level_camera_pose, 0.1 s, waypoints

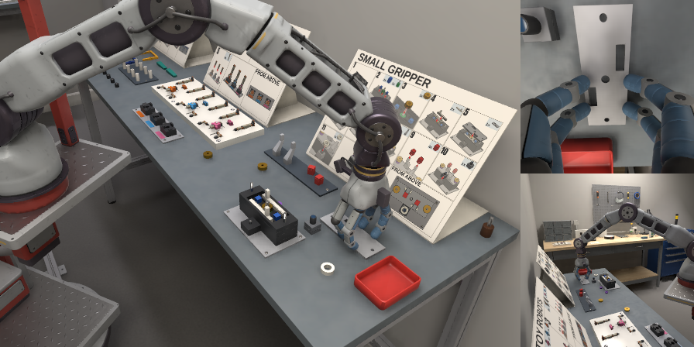R 203 599 660, 1 100 0, 84 -1 54, 36, tips 18 -26 146, 18 26 146, -18 26 146, -18 -29 146. Camera 619, 0 56 83, 100 0 0
R551650415501600500584499554036t500500500i500500500m500500500r500500500

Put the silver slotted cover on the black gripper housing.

R551648415501600500584499554022t500508498i500485496m500485496r500515496
